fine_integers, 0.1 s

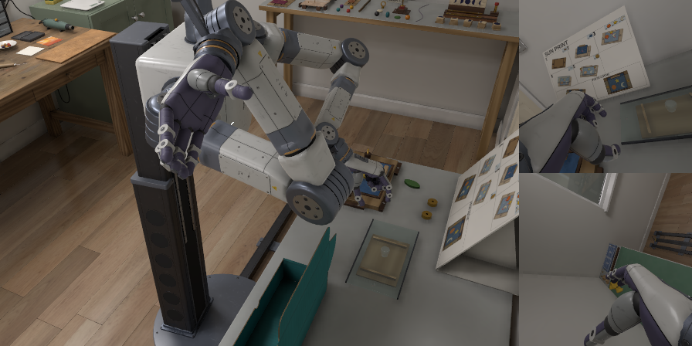R 301 -533 644, 66 -75 5, -62 -58 -53, 96, tips 15 -12 123, 21 106 124, 4 106 125, -13 107 122, -28 104 102. L 476 89 82, 31 -19 -93, -94 -19 -28, 36, tips 15 -12 125, 15 -81 125, 6 -44 74, -10 -40 66, -21 -39 59. Base. Camera 524 -985 940, -27 76 -59, 95 31 -3
30098,-53330,64440,15497,-13154,21130,9600,1495,-1203,12307,2111,10564,12424,395,10632,12533,-1255,10667,12163,-2812,10436,10223,47612,8911,8207,-23111,19578,-5681,3567,1470,-1186,12456,1479,-8136,12514,629,-4369,7413,-997,-4015,6588,-2117,-3911,5945,0,0,0

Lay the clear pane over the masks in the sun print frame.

30096,-53342,64431,15502,-13149,21134,9600,1492,-1200,12307,2112,10562,12425,393,10631,12533,-1256,10666,12164,-2813,10435,10223,49627,3176,8311,-19916,22199,-5484,3565,1476,-1178,12456,1486,-8100,12517,631,-4360,7375,-1004,-3963,6517,-2132,-3949,5898,-6,-21,2
